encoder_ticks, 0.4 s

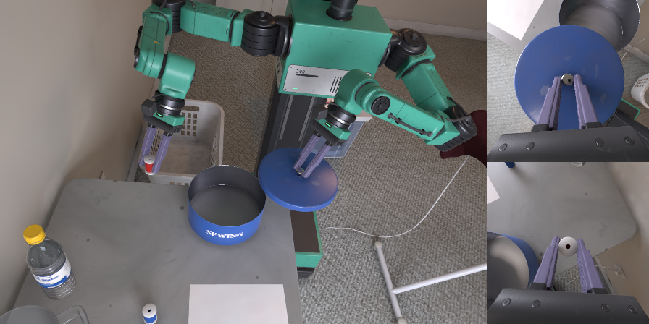R joints 91 112 -87 117 -106 71 39, 381 -442 891, 41 -24 -88, -51 -86 0, 27. L joints 68 25 -63 114 -115 89 27, 371 -76 908, 28 -37 -89, -79 -61 0, 20. Torso joints 669. Camera 981 -309 1544, -69 10 -71, 1 99 13
3082,3318,1060,3384,841,2856,2488,27,2827,2329,1331,3342,738,3059,2353,20,669

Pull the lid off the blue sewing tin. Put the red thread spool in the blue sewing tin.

3094,3203,1054,3504,809,2911,2628,1,2799,2440,1361,3418,777,3051,2322,0,672
